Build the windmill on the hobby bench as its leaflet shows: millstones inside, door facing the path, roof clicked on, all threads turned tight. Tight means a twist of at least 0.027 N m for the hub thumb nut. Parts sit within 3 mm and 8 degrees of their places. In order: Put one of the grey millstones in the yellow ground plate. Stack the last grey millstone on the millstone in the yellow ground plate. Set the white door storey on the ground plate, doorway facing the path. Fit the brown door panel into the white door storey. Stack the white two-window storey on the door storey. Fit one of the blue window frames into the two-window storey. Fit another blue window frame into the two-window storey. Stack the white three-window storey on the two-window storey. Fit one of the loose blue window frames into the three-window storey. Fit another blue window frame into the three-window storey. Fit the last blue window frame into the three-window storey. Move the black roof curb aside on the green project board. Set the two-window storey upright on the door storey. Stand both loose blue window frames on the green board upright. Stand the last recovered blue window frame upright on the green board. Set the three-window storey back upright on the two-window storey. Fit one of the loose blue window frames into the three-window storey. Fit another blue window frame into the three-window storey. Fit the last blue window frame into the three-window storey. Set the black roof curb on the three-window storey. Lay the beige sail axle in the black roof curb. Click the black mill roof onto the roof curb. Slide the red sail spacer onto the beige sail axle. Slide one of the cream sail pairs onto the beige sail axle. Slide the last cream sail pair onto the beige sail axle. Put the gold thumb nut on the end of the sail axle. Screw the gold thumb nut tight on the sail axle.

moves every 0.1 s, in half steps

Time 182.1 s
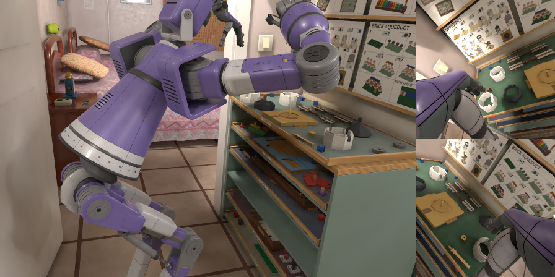C520 R581542533500600500583500556096t515488623i521606624m504606625r487607622e568527452 L530531639500600500418500443096t515512623i521394624m504394625r487393622e448524638

hold
hold
R497502504503500505500
R494504511509502510500
R493506517516504515500
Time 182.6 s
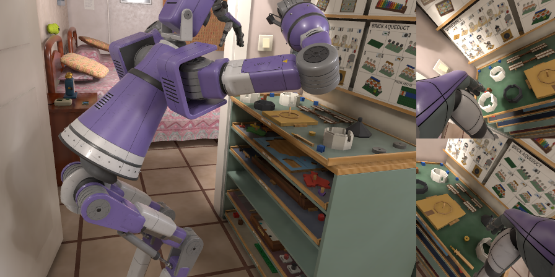C520 R580543535496600504583501556096t515488623i521606624m504606625r487607622e568528452 L530531639500600500418500443096t515512623i521394624m504394625r487393622e448524638

R490506525523506522500
R485506530527510531500
R480504535532512540500e496510487
R473500540537514549500
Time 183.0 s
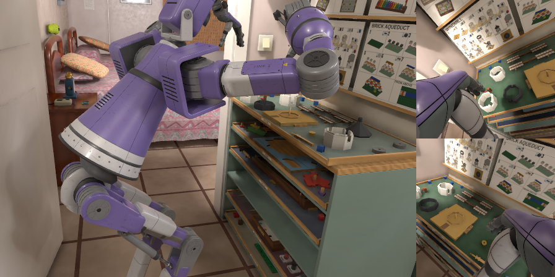C520 R576543542474593526586510551096t515488623i521606624m504606625r487607622e568530450 L530531639500600500418500443096t515512623i521394624m504394625r487393622e448524638

R467492543543516558500
R458486544543518568500
R450476544543518580500e494524485
R443468541538516589500e496520485
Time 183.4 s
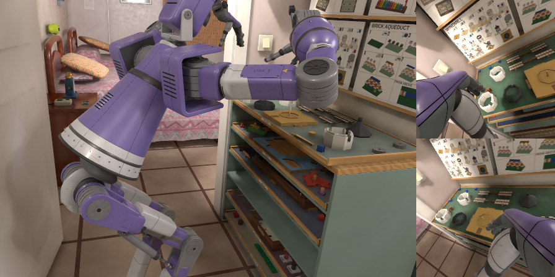C520 R565538553439557555579539547096t515488623i521606624m504606625r487607622e567535448 L530531639500600500418500443096t515512623i521394624m504394625r487393622e448524638

R440458533533514595500e494516485
R439452526528514600500e494516487
R446448521521512605500e494518485
R457444517516512612500e495516491
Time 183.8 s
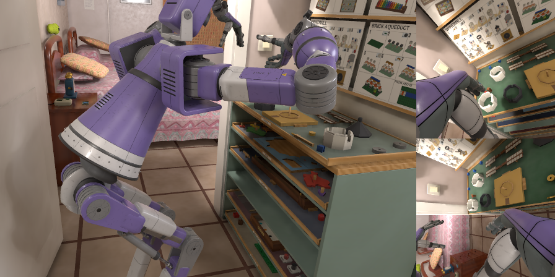C520 R553525559426494567541575552096t515488623i521606624m504606625r487607622e566538445 L530531639500600500418500443096t515512623i521394624m504394625r487393622e448524638

R473442514511512615500e495518491
R494446513506512621500e496520489
R516454511500514624500e495518491
R535468510495514631500e494518489
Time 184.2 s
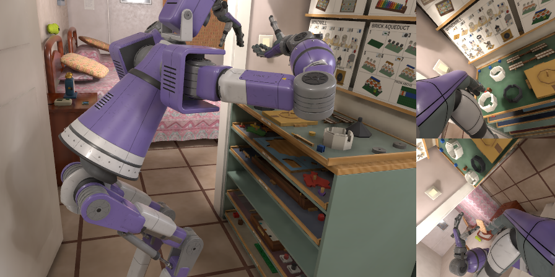C520 R555513562465440572475580554096t515488623i521606624m504606625r487607622e565542443 L530531639500600500418500443096t515512623i521394624m504394625r487393622e448524638

R551486510490514634500e494518489
R563510510486514634500e493514491
R571536512479516636500
R571560510475518638500
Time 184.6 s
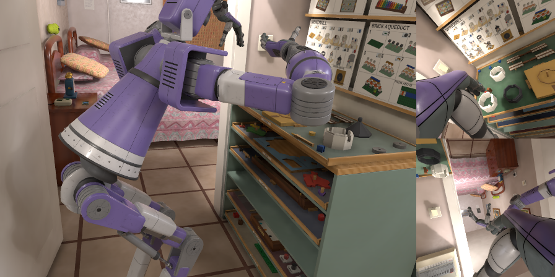C520 R571517564534449579422531554096t515488623i521606624m504606625r487607622e564545441 L530531639500600500418500443096t515512623i521394624m504394625r487393622e448524638

R568582505474518634500
R564598503474522632500
R559608498471528629500
R554614493467532624500e503504507
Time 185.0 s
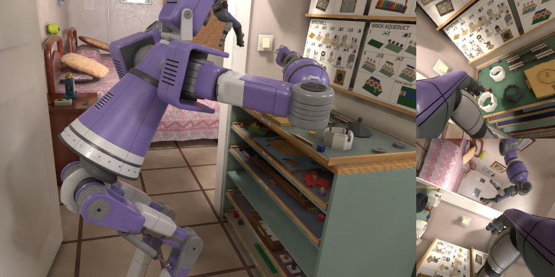C520 R586540564567516573434469568096t515488623i521606624m504606625r487607622e563547440 L530531639500600500418500443096t515512623i521394624m504394625r487393622e448524638

R549608486467536614500e506504511
R544600481466540606500
R540574478467542588500
R534556477470540572500
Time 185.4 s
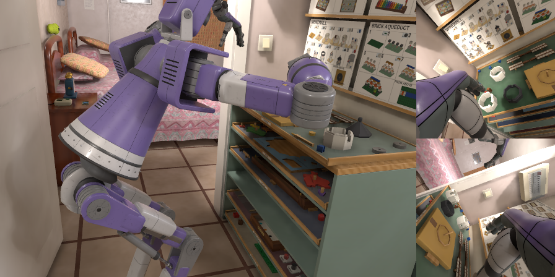C520 R594561559550575544486456589096t515488623i521606624m504606625r487607622e565547443 L530531639500600500418500443096t515512623i521394624m504394625r487393622e448524638

R526540476471538562500
R521526473473534552500e514482525
R514514474474530544500e514478527
R510508477477528541500e514482529
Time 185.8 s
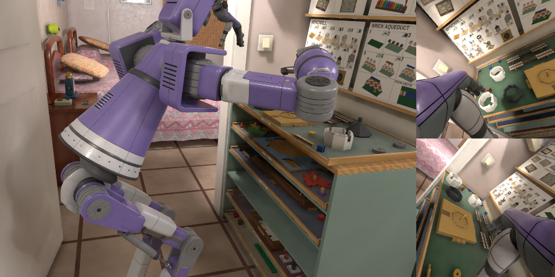C520 R597567553525595519522475594096t515488623i521606624m504606625r487607622e568545448 L530530639500600500418500443096t515512623i521394624m504394625r487393622e448524638

R504504478480524535500e511484522
R499500480481522529500
R497498481484518524500
R496496485487514518500
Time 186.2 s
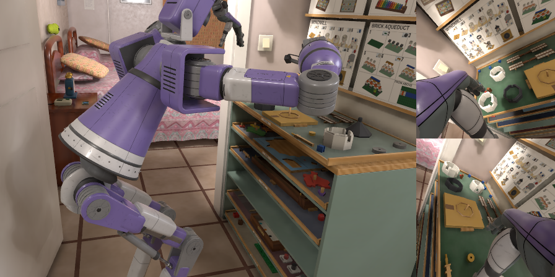C520 R596567548507600505539493592096t515488623i521606624m504606625r487607622e570542452 L530531639500600500418500443096t515512623i521394624m504394625r487393622e448524638

R496496489489510514500
R497496491492508511500
R499498496
hold
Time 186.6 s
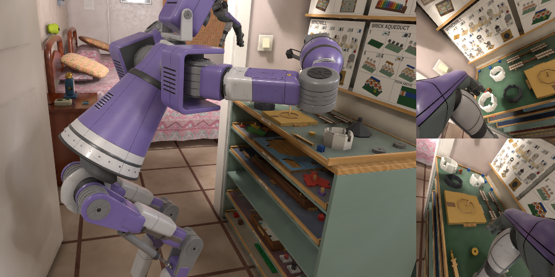C520 R595567546501600501543499590096t515488623i521606624m504606625r487607622e571541454 L530531639500600500418500443096t515512623i521394624m504394625r487393622e448524638

hold
B503501498
B512503490
B525506477
B540509465
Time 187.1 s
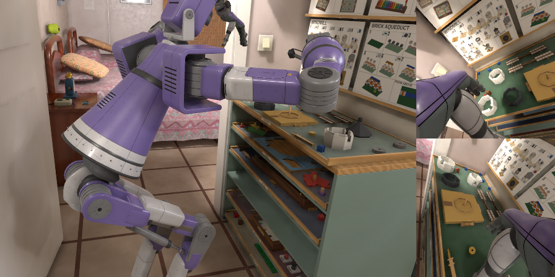C520 R599566545501600501546499589096t515488623i521606624m504606625r487607622e572541454 L536530639500600500416501446096t515512623i521394624m504394625r487393622e455524642

R505504505498500502500 B551512456
B559513449
B561513446
B559513448
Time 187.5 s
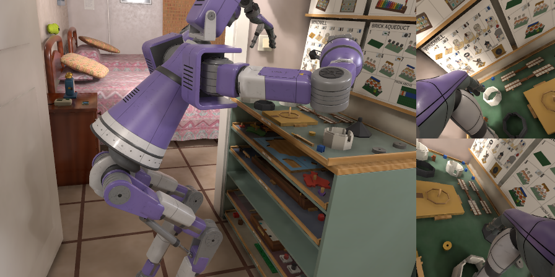C520 R619567542500600500558500581096t515488623i521606624m504606625r487607622e580540455 L571531644500600500409500458096t515512623i521394624m504394625r487393622e490524657

R501500496 B553512453
B544510461
B534507470
B519504483
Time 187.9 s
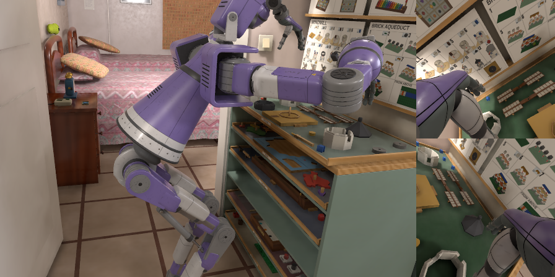C520 R636567536500600500567500574096t515488623i521606624m504606625r487607622e586540455 L600531644500600500405500469096t515512623i521394624m504394625r487393622e521524666

hold
hold
hold
hold
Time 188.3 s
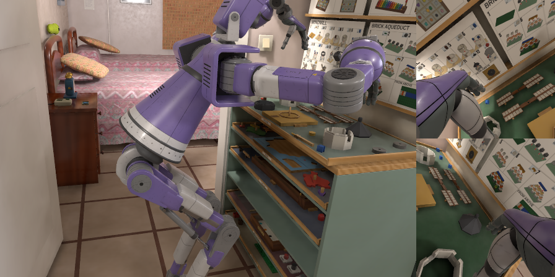C520 R637566535500600500568500573096t515488623i521606624m504606625r487607622e587540455 L601530643500600500405500470096t515512623i521394624m504394625r487393622e524524666

hold
hold
hold
hold
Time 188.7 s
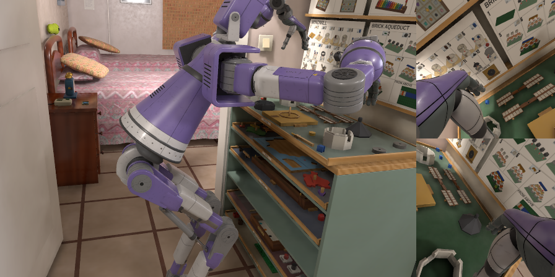C520 R637567535500600500568500573096t515488623i521606624m504606625r487607622e587540455 L602531643500600500405500470096t515512623i521394624m504394625r487393622e524524666

Rr500499500
Ri501500500m501500500r500482501
Ri502500500r501452490
Rm502500500r502437461
Ri502500500r502455449
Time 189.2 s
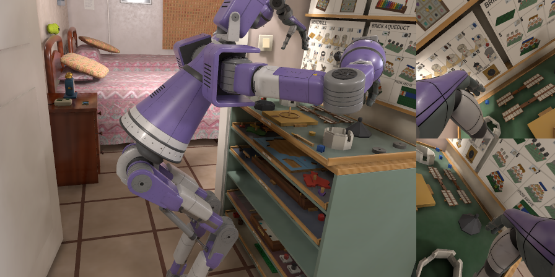C520 R637567535500600500568500573096t515488623i523606624m505606625r488559611e587540455 L602531643500600500405500470096t515512623i521394624m504394625r487393622e524524666

Rr502481460
Rr501497479
Rr500500492
R502502498t500502501i500495501m500498500r500500495
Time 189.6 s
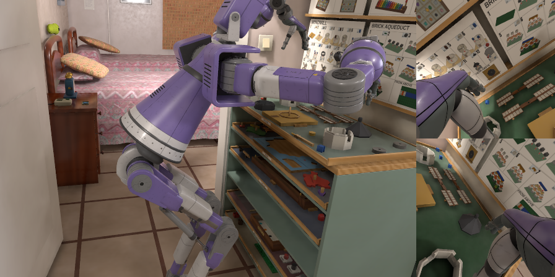C520 R637567535500600500568500573096t515488623i524605624m506606625r490540568e587540455 L602531643500600500405500470096t515512623i521394624m504394625r487393622e524524666

R518516487t500507501i500489501m500492500
R539532472t500511501i500486501m500488500
R557550461t500512501i500488500m500488500
R564564456t500513500i500489500m500488500
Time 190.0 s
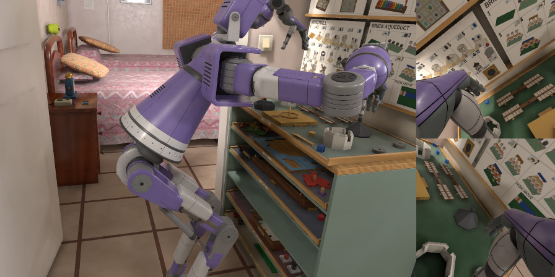C520 R644573530500600500568500573080t515498624i524591626m506595625r490540566e586543454 L602531643500600500405500470096t515512623i521394624m504394625r487393622e524524666

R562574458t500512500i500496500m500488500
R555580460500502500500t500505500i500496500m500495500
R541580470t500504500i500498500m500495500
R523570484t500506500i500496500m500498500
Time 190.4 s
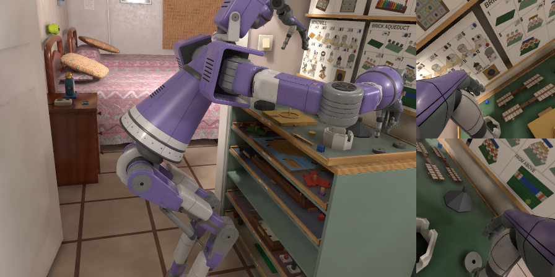C520 R655589522499600500568501573062t515508624i524585626m506586625r490540566e586549454 L602531643500600500405500470096t515512623i521394624m504394625r487393622e524524666

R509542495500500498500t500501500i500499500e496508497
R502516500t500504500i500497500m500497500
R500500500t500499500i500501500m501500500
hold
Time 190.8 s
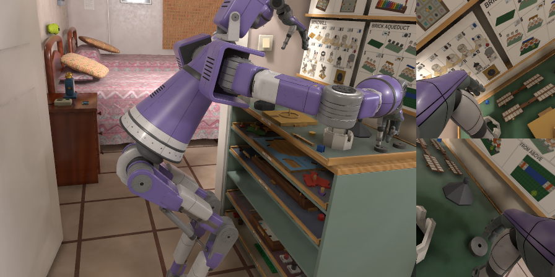C520 R657594521500600500568500573056t515512624i524582626m506582625r490540566e586550454 L602531643500600500405500470096t515512623i521394624m504394625r487393622e524524666

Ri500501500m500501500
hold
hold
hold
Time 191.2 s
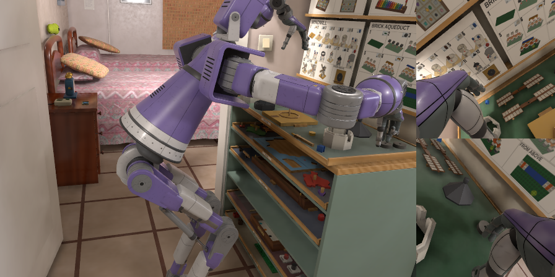C520 R657594521500600500568500573058t515511624i524583626m506583625r490540566e586550454 L602531643500600500405500470096t515512623i521394624m504394625r487393622e524524666

R510492514500486498500
R520484528500472498500
R530482539500460498500
R534486540500456498500
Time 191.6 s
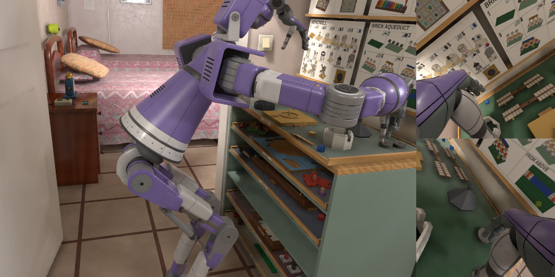C520 R660592526501600500555499583058t515511624i524583626m506583625r490540566e590551460 L602531643500600500405500470096t515512623i521394624m504394625r487393622e524524666

R537492536500454500500
R530500529498458502500
R521514522500466502500
R510524514500476500500
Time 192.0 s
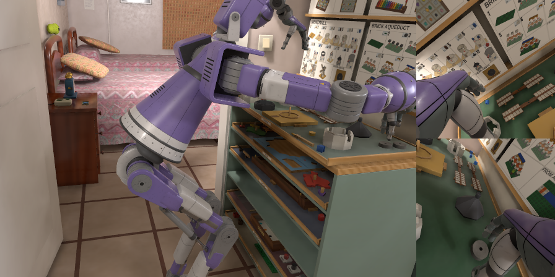C520 R666592533500600501528499596058t515511624i524583626m506583625r490540566e598551475 L602531643500600500405500470096t515512623i521394624m504394625r487393622e524524666

R504518503
R502506500498496500500
hold
R500500502500500500500
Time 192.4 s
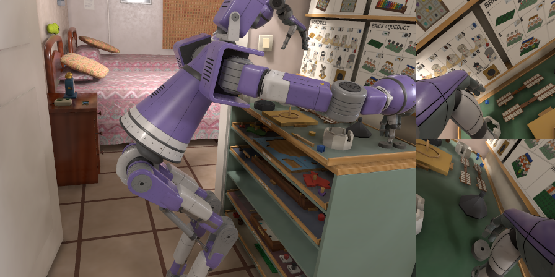C520 R667594533500600500523500597058t515511624i524583626m506583625r490540566e599552478 L602531643500600500405500470096t515512623i521394624m504394625r487393622e524524666

R502500502
R510492516
R517486529
R515496529
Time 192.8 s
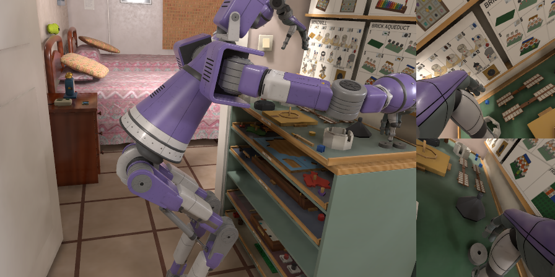C520 R669593536500600500523500597058t515511624i524583626m506583625r490540566e600551481 L602531643500600500405500470096t515512623i521394624m504394625r487393622e524524666

R510510516
R503512505
hold
hold
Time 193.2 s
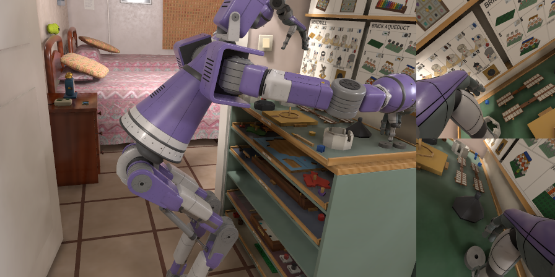C520 R670594538500600500523500597058t515511624i524583626m506583625r490540566e601552484 L602531643500600500405500470096t515512623i521394624m504394625r487393622e524524666

hold
R500518498t500502500i500497500m500497500
R498534498t500504500i500499500m500498500
R498540498t500509499i500496499m500496499r500500498
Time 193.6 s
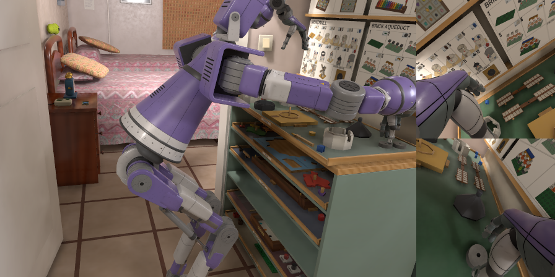C520 R670598538500600500523500597055t515512624i524582626m506582625r490540566e601553484 L602531643500600500405500470096t515512623i521394624m504394625r487393622e524524666

R500532500t500502500i500499500m500499500r500501500
R500518500t500499500r500500501
R500508500r500500501
hold
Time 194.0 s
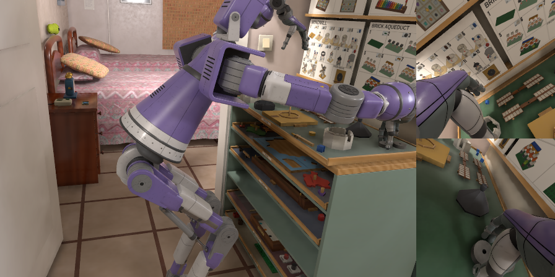C520 R670602538500600500523500597051t515515624i524581626m506581625r490540566e600555484 L602531643500600500405500470096t515512623i521394624m504394625r487393622e524524666

hold
Rt500503500i500497500m500497500
Rt500505500i500495500m500495500
Ri500495500m500495500
Rt500504500i500495500m500495500
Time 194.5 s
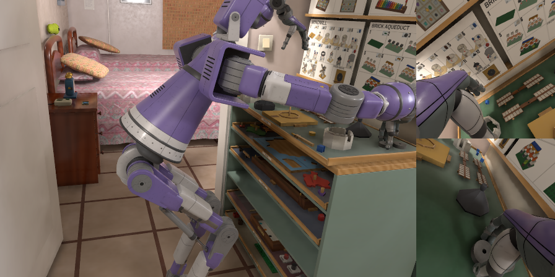C520 R670602538500600500523500597044t515517624i524577626m506576625r490540566e600555484 L602531643500600500405500470096t515512623i521394624m504394625r487393622e524524666

Rt500504500i500494500m500495500
Ri500494500m500495500
Rt500504500i500494500m500495500
Rt499500500i500498500m500499500
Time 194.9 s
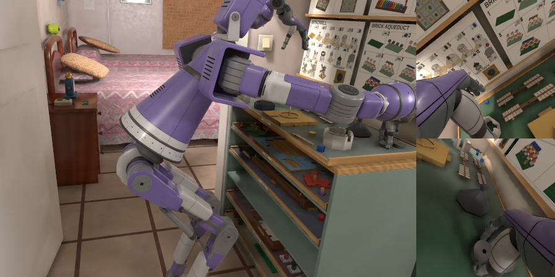C520 R670602538500600500523500597038t515519625i524572626m506571626r490540566e600555484 L602531643500600500405500470096t515512623i521394624m504394625r487393622e524524666

R500500500t500507499i499497499m500498499r500500499
Rt501513497i499494498m500496498r500500497
R500496500t502518496i499492498m500493498
R498478502m500493498r500500497e501484494
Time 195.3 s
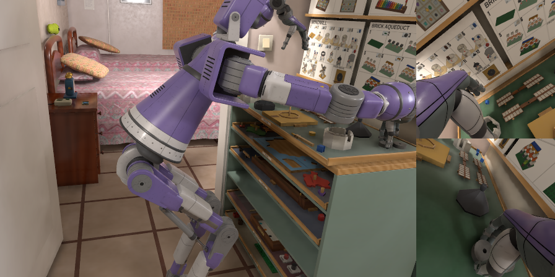C520 R670602538500600500523500597035t515521624i524571625m506571625r490540563e600555484 L602531643500600500405500470096t515512623i521394624m504394625r487393622e524524666

R492458509t501516497i499491498m500492498r500500497
R473446526
R452446545r500500497
R435452560
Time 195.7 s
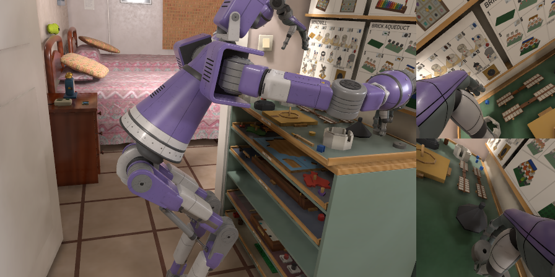C520 R663591545500600500523500597035t515521624i524571625m506571625r490540560e600551481 L602531643500600500405500470096t515512623i521394624m504394625r487393622e524524666

R428460567r500501497
R422466576e498482489
R421472576
R420476578r500501498
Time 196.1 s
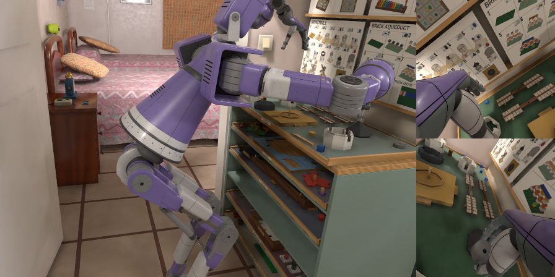C520 R647584560500600500523500597035t515521624i524571625m506571625r490541558e600548478 L602531643500600500405500470096t515512623i521394624m504394625r487393622e524524666

R421480576
R420480578
R420482578
R418484580e510484538
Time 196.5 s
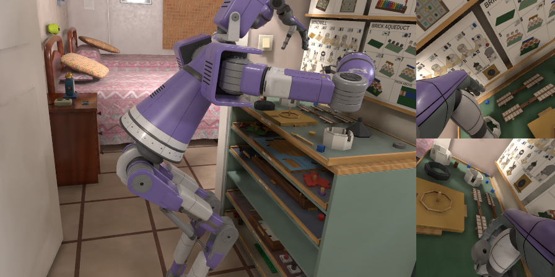C520 R630581577500600500523500597035t515521624i524571625m506571625r490542556e601547484 L602531643500600500405500470096t515512623i521394624m504394625r487393622e524524666

R418486578e511480546
R421486576
R421490576
R421494576
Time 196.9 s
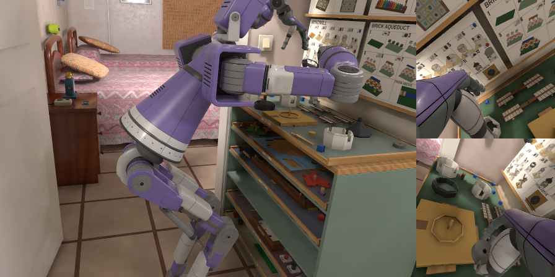C520 R614578593500600500523500597035t515521624i524571625m506571625r490542556e603543494 L602531643500600500405500470096t515512623i521394624m504394625r487393622e524524666

R421500576
R423508574e500492571
R432520566e498498562
R454534543e497510542
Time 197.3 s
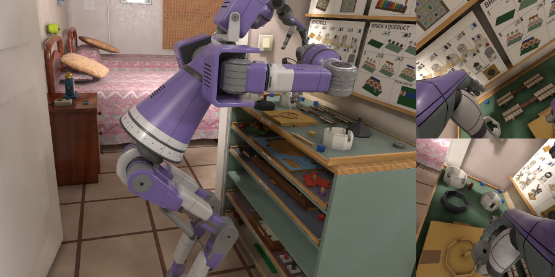C520 R599581607500600500523500597035t515521624i524571625m506571625r490542556e604542509 L602531643500600500405500470096t515512623i521394624m504394625r487393622e524524666

R476542522502500500500
R493528507
hold
hold
